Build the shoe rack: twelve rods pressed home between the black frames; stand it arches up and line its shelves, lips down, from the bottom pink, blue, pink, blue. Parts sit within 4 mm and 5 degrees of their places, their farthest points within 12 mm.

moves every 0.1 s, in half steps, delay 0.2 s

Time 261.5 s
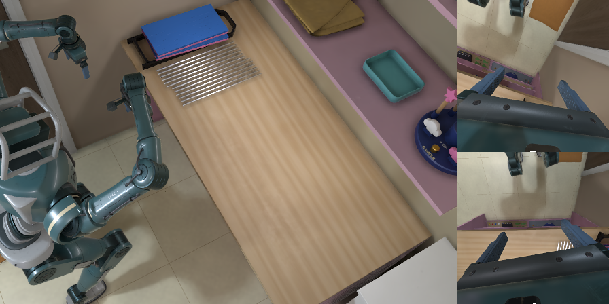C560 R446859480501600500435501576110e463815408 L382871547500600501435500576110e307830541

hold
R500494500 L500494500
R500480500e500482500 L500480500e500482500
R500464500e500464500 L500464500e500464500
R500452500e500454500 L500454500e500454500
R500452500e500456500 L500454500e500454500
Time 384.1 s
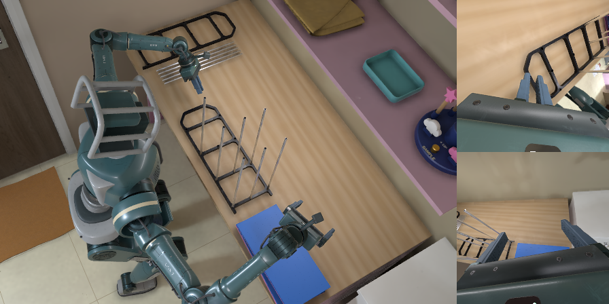C560 R584822382559557557570500429110e502840323 L496913557536586462486465407013e403859569

L448536551517462548500
L450534549517462548500
L453532546515464545500
L457528539513470538500
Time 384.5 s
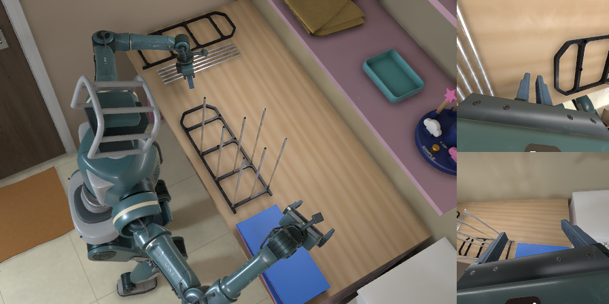C560 R584822382559557557570500429110e502840323 L486920568512598481523479405013e406864569

L466522531511476532500
L476514521509484523500
L486508513505490514500
L492504506
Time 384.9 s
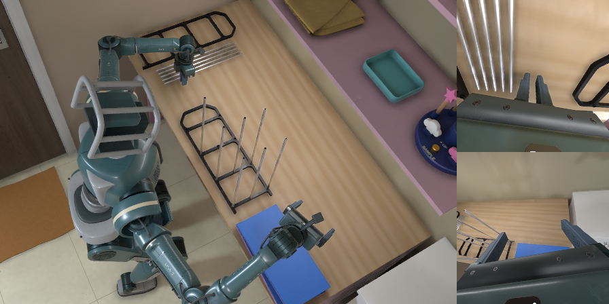C560 R584822382559557557570500429110e502840323 L478926576488599490546497411013e410869569

hold
hold
hold
hold
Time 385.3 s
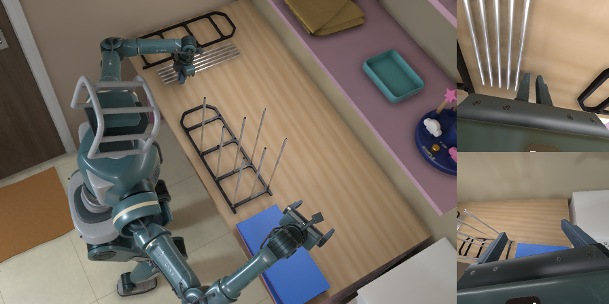C560 R584822382559557557570500429110e502840323 L476926577485598491548500413013e411870569

L496500507
L492502516
L484506529
L479510534
L483516527
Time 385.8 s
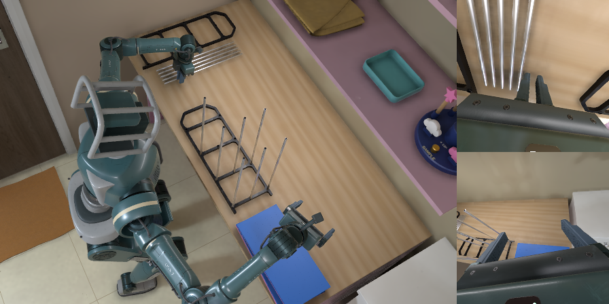C560 R584822382559557557570500429110e502840323 L475927581485598491548500412013e410868569

L493522513
L499522504
L500518500
hold
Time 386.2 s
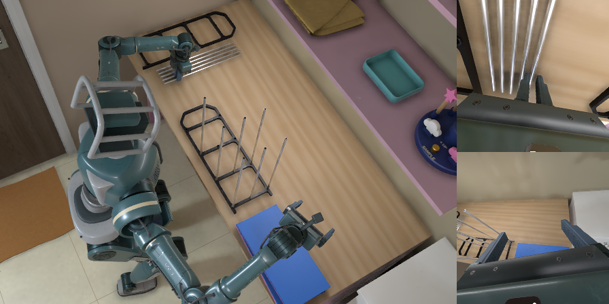C560 R584822382559557557570500429110e502840323 L473931584485598491548500412013e409868569

hold
hold
L500504500500500500487
hold
hold
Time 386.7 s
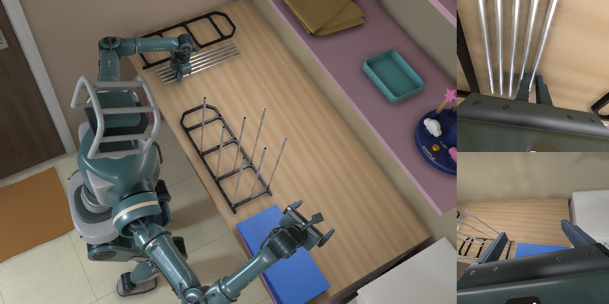C560 R584822382559557557570500429110e502840323 L473932584485599492548500412013e409869569

L501504496
L501500496
L500494498
L503478495499502498500
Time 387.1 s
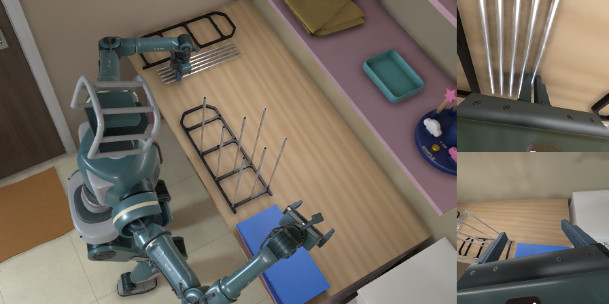C560 R584822381559557557570500429110e502840323 L473932584485599492548500412007e409868569

L513460489498506493500
L535454474496512484500
L561462455491520471500
L583466438487530460500
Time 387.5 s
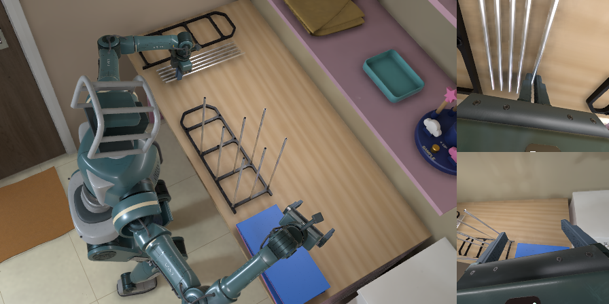C560 R584822382559557557570500429110e502840323 L476925581490599490544496410007e408866569

L597466425485536453500
L607462418484538449500
L608460414485538447500
L608458414485540447500
